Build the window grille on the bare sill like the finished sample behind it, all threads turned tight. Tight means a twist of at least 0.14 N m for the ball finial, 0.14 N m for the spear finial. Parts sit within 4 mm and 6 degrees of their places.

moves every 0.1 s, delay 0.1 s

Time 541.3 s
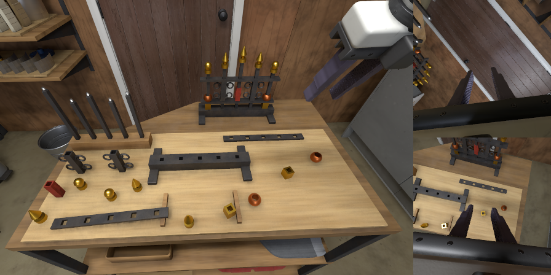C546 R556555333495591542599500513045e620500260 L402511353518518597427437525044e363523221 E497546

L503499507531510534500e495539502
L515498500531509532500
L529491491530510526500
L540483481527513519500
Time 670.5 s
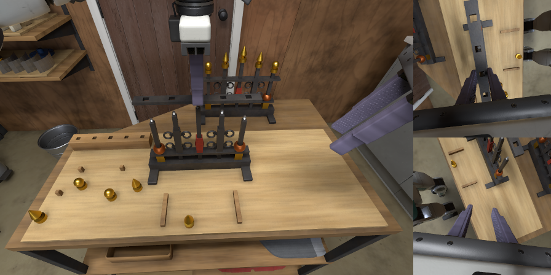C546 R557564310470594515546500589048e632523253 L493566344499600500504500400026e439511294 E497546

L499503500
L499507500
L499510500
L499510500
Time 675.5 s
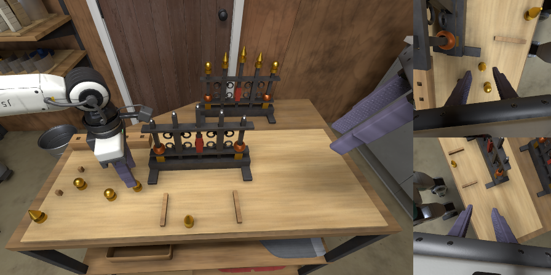C546 R557563310470594515546500589048e632523253 L447614322500600500531500405052e388530279 E497546

L500532500
L500528500
L500522500
L499515500
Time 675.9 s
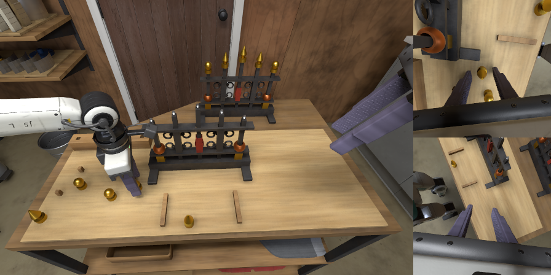C546 R557563310470594515546500589048e632523253 L447627322500600500531500405052e389536281 E497546

L500508500
L500502500
hold
L500499500500501500460
L500500500500501500460
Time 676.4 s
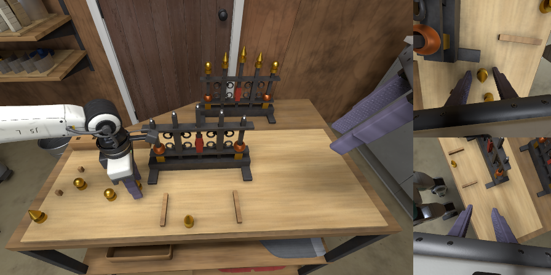C546 R557563310470594515546500589048e632523253 L447630322500600500531500405052e389538281 E497546

L500500500500500500460
hold
L500500500500500500461
hold
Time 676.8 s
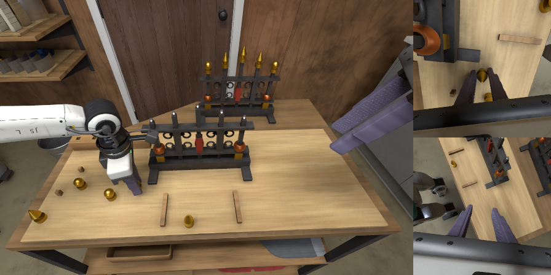C546 R557563310470594515546500589048e632523253 L447630322500600500530500405025e389538281 E497546

hold
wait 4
L500484500e498489498
L500467500
L500456500
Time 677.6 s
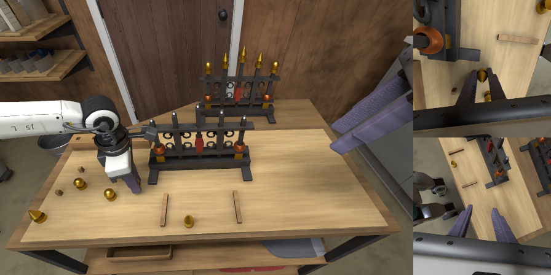C546 R557564310470594515546500589048e632524253 L447625322500600500530500405025e389536281 E497546

L500455500
L502454501500498500500
L505455502500495500500
L512456505500487500500e510478504
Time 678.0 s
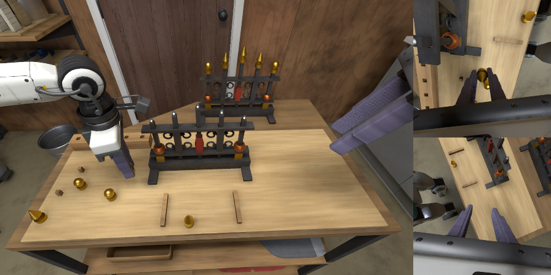C546 R557564310470594515546500589048e632524253 L448603323500600501533500406025e388526279 E497546

L519458509499478500500e517478509
L525463512499472500500e524479513
L528469514500469500500
L528472514501467500500
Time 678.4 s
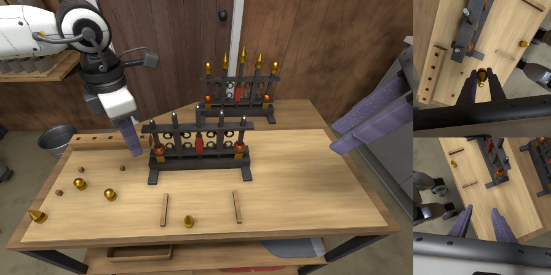C546 R557564310470594515546500589048e632523253 L458587327500600499567500426025e397517284 E497546

L528472514501467500500
L529472514500467500500
L529473514500467500500
L529473514501467500500
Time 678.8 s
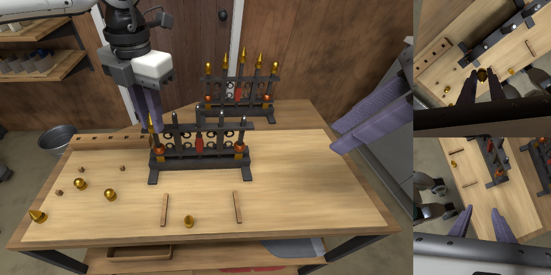C546 R557564310470594515546500589048e632523253 L471575334500600500594500467025e411510288 E497546

L529472514501467500500
L528472514500467500500
L528473514500467500500
L528473514501467500500
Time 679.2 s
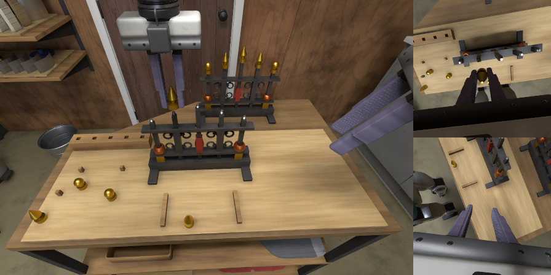C546 R557564310470594515546500589048e632523253 L481564339500600500599500510025e423506290 E497546

L528475513501469500500
L522486510501475500500
L514498507500483500500
L506502504500491500500
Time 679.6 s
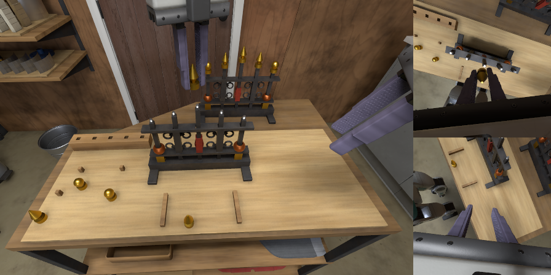C546 R557564310470594515546500589048e632523253 L492556344500600500587500550025e439502291 E497546

hold
hold
hold
L500510501500501499500
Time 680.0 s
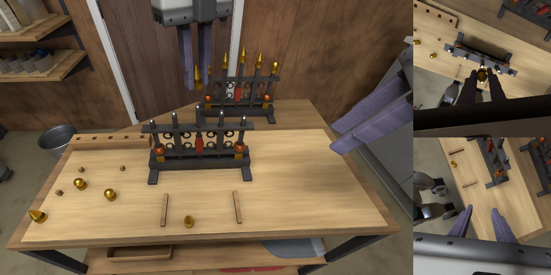C546 R557564310470594515546500589048e632523253 L493557344500600500584500554025e442503291 E497546

L501521501
L500525500
L500521500
L500515500e497503501
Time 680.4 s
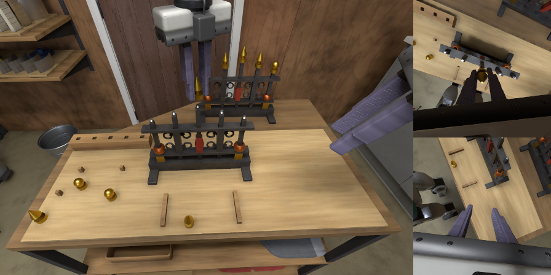C546 R557564310470594515546500589048e632524253 L493565344500600500585500553025e440506292 E497546

L500509500e499500500
L500505500
L500504500
L499503500
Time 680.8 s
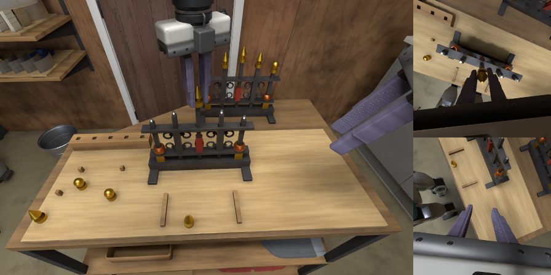C546 R557564310470594515546500589048e632524253 L493569345500600500585500553025e439507293 E497546

hold
hold
hold
L500501500500524500500
L500501500500548500500
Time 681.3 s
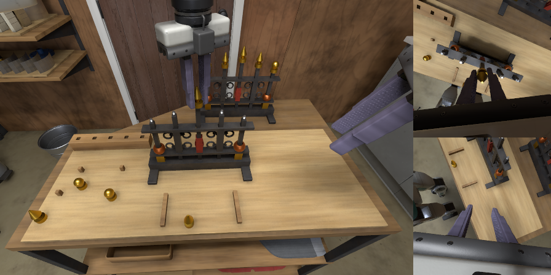C546 R557564310470594515546500589048e632523253 L493569345500600500587500550025e438507293 E497546

L500501500500557500500
L500501500501557500500
L500501500501557500500
L500501500500557500500
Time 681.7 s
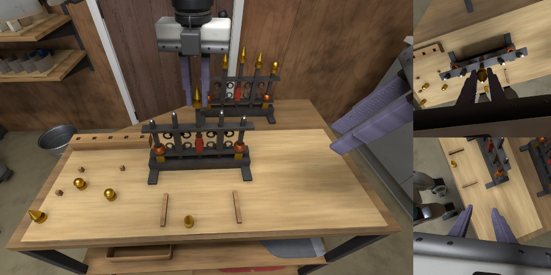C546 R557564310470594515546500589048e632523253 L493569345501600500595499468025e437510294 E497546

L500501501500558500500
L500501501501558500500
L500501500501557500500
L500501501501557500500
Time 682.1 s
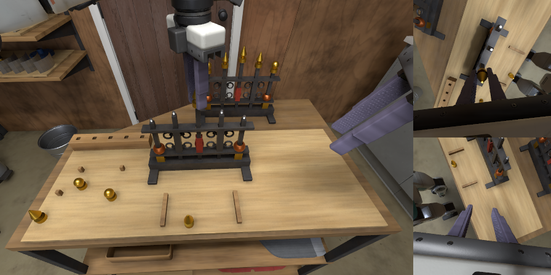C546 R557564310470594515546500589048e632523253 L493570345501600500547499412025e437512295 E497546

L500501501501557500500
L500501501501557500500
L500501501502558500500e497501500
L500501501502558500500
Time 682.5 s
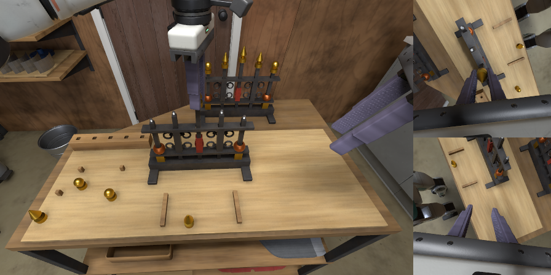C546 R557564310470594515546500589048e632523253 L493570345501600499455500411025e437515296 E497546

L500501501501557500500
L500501501500557500500
L500501500500557500500
L500501500501557500500
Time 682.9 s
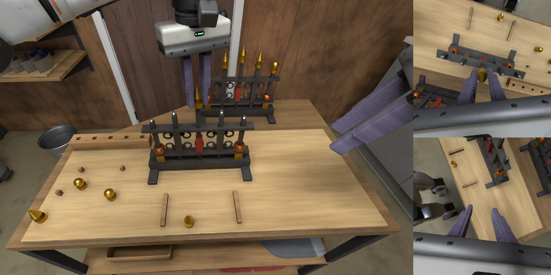C546 R557564310470594515546500589048e632524253 L493570345501600500406500466025e437516296 E497546

L500501500501558500500
L500501501500554500510
L500501501500533500500
L500501500500512500500
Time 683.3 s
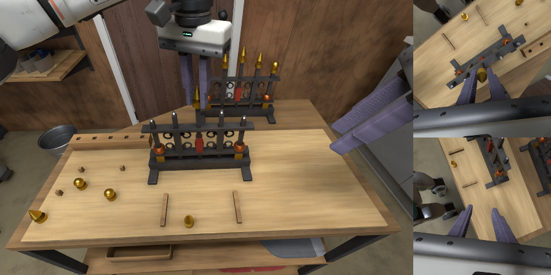C546 R557564310470594515546500589048e632524253 L493570345501600499415501552025e437518297 E497546

hold
hold
hold
L500500500501496500500
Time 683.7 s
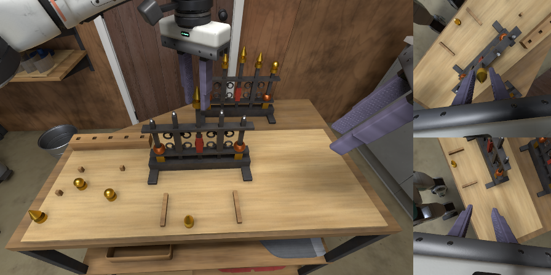C546 R557564310470594515546500589048e632524253 L493570345501600499417501556035e437518297 E497546

L500500500500476500500
L500499500500454500500
L501499500500444500500
L500500500500442500500
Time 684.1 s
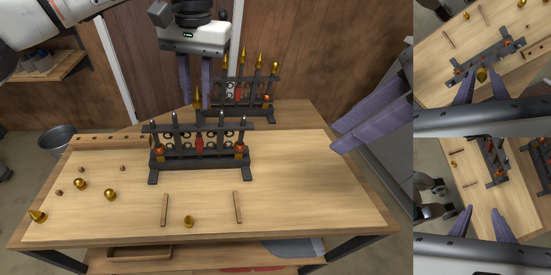C546 R557564310470594515546500589048e632523253 L493570345501600500403501524035e437517297 E497546

L500500500499442500500e501494498
L500500501499442499500
L500500500500442500500
L500500500500442500500
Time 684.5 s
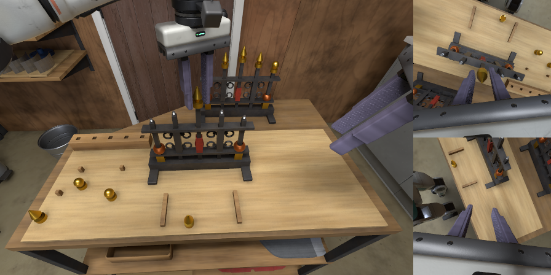C546 R557564310470594515546500589048e632523253 L493570345501600500419501442035e437515296 E497546

L500500500500442500500
L500500500500442500500
L500500500500442500500
L500500500500442499500
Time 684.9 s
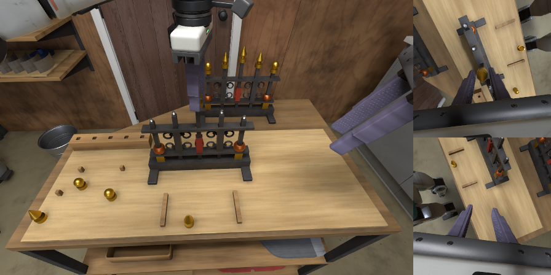C546 R557564310470594515546500589048e632523253 L493570345500600501492501400035e437514295 E497546

L500500500500442499500e500493498
L500500500499442500500
L500499500499442500500
L500500500500442500500
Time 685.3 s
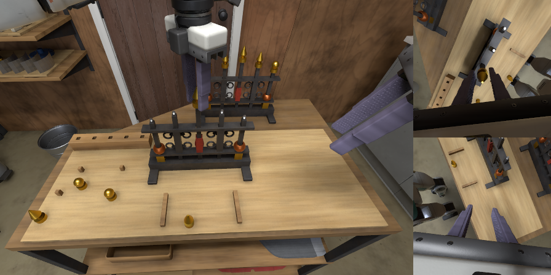C546 R557563310470594515546500589048e632523253 L493570345500600500579500438035e438511294 E497546

L500500500500442500500
L500500500500442500500
L500500500500442500500
L500500500499442500500
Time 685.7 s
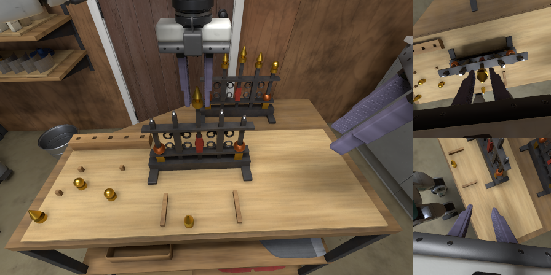C546 R557563310470594515546500589048e632523253 L493570345500600500600500509035e438509294 E497546

L500500500499442500500e504492497
L500500500500442500500
L500500500500443500500
L500500500500443500500
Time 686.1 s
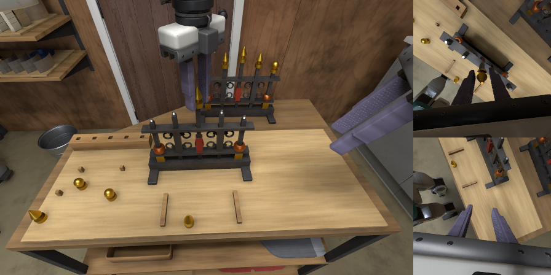C546 R557564310470594515546500589048e632523253 L493570345500600500557500582035e439506293 E497546

L500500500499442500500
L500500500499446500484
L500500500500466500500
L500500499500488500500
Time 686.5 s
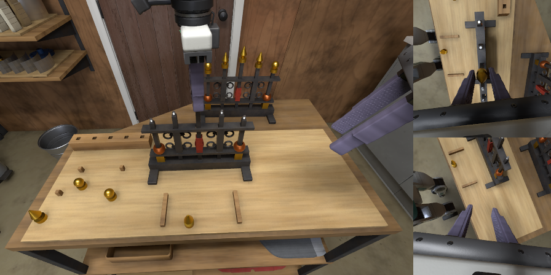C546 R557564310470594515546500589048e632524253 L493570345501600500477501597035e440503291 E497546

L500500500500498500500
hold
hold
L500499500500500500493
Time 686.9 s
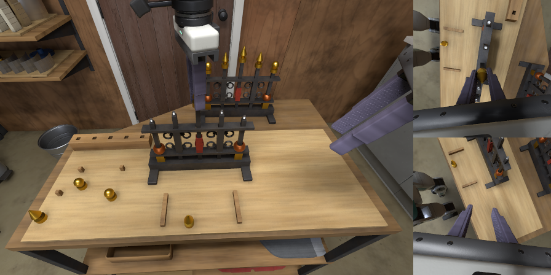C546 R557564310470594515546500589048e632524253 L493570345501600500466500594024e440503291 E497546

hold
L500499500500500500504
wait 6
L501499499500524500500
L501499499501548500500
L500499500501557499500
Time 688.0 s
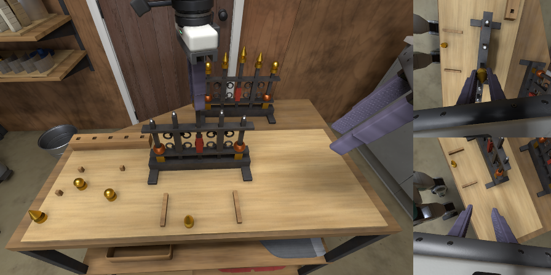C546 R557564310470594515546500589048e632523253 L493570345501600500479500598024e440504291 E497546

L500499500500557499500
L500499500501557500500
L500499500501558499500
L500499500501558499500
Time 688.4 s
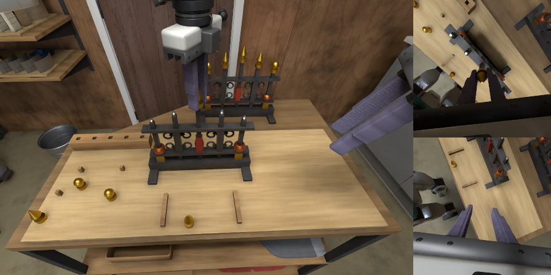C546 R557564310470594515546500589048e632523253 L493570344500600499560500580024e439507293 E497546

L500499501501558499500e499503502
L501499501501558499500
L501499500501557499500
L501499500501557499500
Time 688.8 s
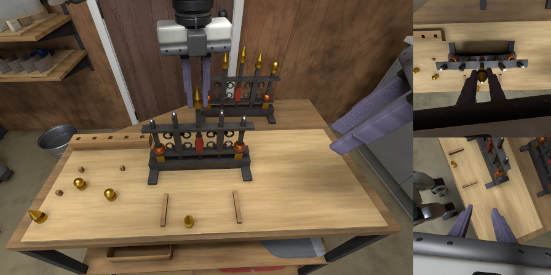C546 R557564310470594515546500589048e632524253 L493570344500600499600500506024e438509294 E497546

L500499500500558499500
L500499500500558499500
L500499500501557499500
L500499500501557499500
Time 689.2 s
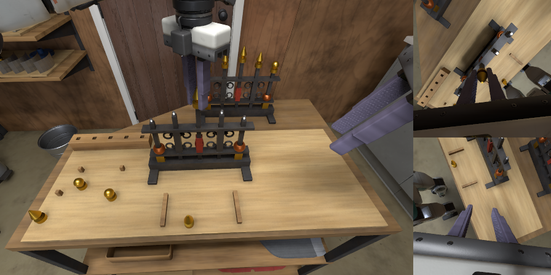C546 R557564310470594515546500589048e632523253 L493570344500600499569499428024e438512295 E497546

L501499500500558499500
L501499500500558499500
L501499500500558499500
L500499500500558499500
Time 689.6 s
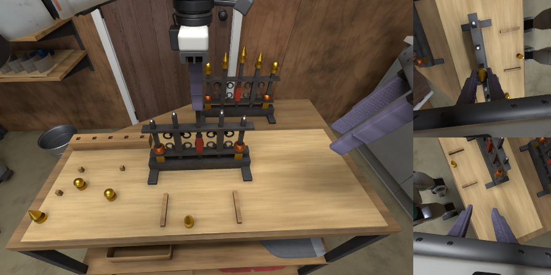C546 R557564310470594515546500589048e632523253 L493570344500600499490499400024e438514296 E497546

L500499500501558499500
L500499500501557499500
L500499500501557499500
L501499500501558499500
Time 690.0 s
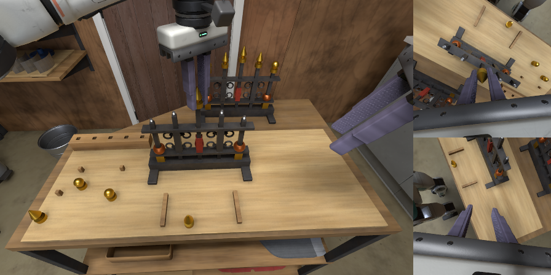C546 R557564310470594515546500589048e632524253 L493570344500600499418500443024e437516296 E497546

L501499500501558499500e500500501
L501499500501557499500
L500499500501553499511
L500499500500534499500
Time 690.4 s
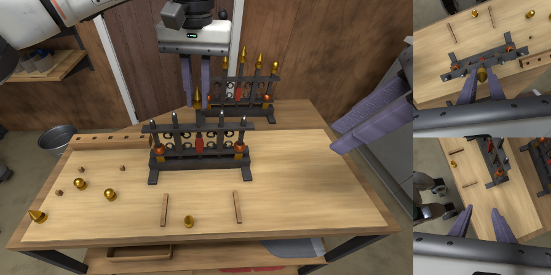C546 R557564310470594515546500589048e632523253 L493570344500600500406500534024e437517297 E497546

L500499500500513500500
hold
hold
hold
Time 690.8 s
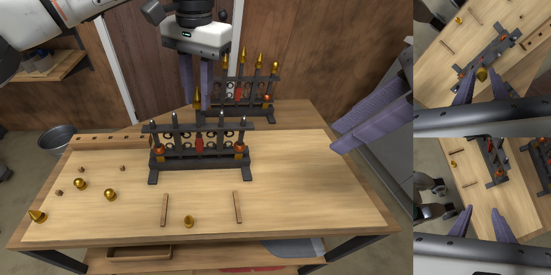C546 R557564310470594515546500589048e632524253 L493570344500600500415500553035e437517297 E497546

L500501500500496499500
L500501500500476500500
L500500500499455500500
L500499500499446500500
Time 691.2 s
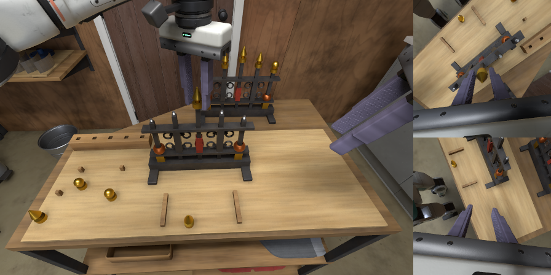C546 R557564310470594515546500589048e632524253 L493570344500600500408500540035e437517297 E497546

L500500500500444500500
L500500500500443501500
L500500500499443500500
L500499500500444500500e500493498
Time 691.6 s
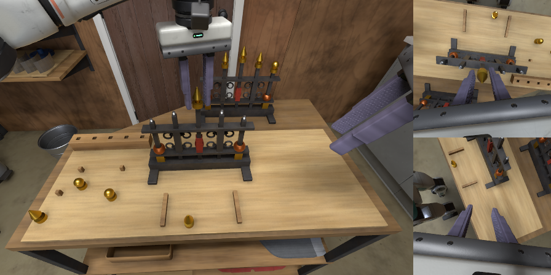C546 R557564310470594515546500589048e632524253 L493570344500600500409500459035e437516296 E497546

L500500500500444500500
L500500499499444500500
L500500500499444500500
L500499500500444500500
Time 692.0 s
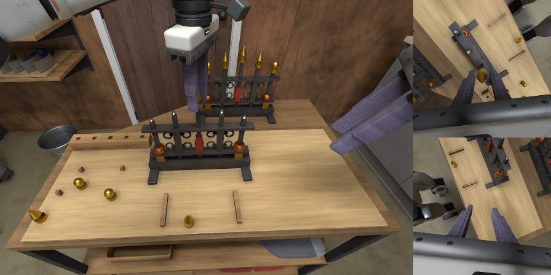C546 R557564310470594515546500589048e632523253 L493570344501600499470499405035e437514296 E497546

L500500500500443500500
L500500500499443500500
L500500500499444500500
L500500500500444501500
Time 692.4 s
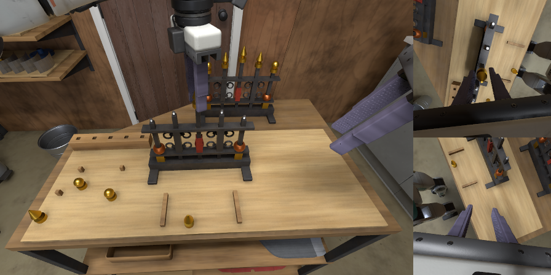C546 R557563310470594515546500589048e632523253 L493570344501600499552499414035e437513295 E497546

L500500500500444501500
L500499500500444500500e501491497
L500500500500443500500
L500500500500443500500
